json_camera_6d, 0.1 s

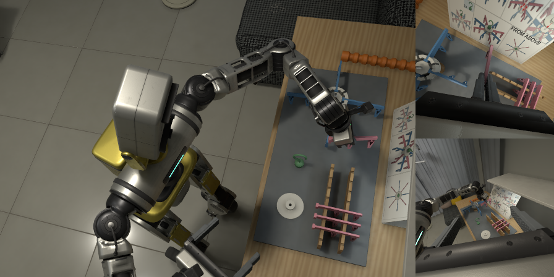R 57 222 924, 71 -55 45, 71 52 -48, 110. L 434 -1 1278, 54 36 76, -2 91 -42, 5. Base. Camera 1443, -16 -41 -90
{"right": {"position": [0.057, 0.222, 0.924], "rotation": [-0.027, -0.652, -0.758, 0.707, 0.523, -0.475], "gripper": 0.110}, "left": {"position": [0.434, -0.001, 1.278], "rotation": [0.839, -0.214, -0.500, -0.016, 0.909, -0.416], "gripper": 0.005}, "base": [0.000, 0.000, 0.000]}

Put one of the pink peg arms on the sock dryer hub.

{"right": {"position": [0.057, 0.222, 0.924], "rotation": [-0.027, -0.652, -0.758, 0.707, 0.524, -0.476], "gripper": 0.110}, "left": {"position": [0.448, -0.049, 1.297], "rotation": [0.837, -0.304, -0.455, 0.097, 0.901, -0.424], "gripper": 0.000}, "base": [0.000, 0.000, 0.000]}
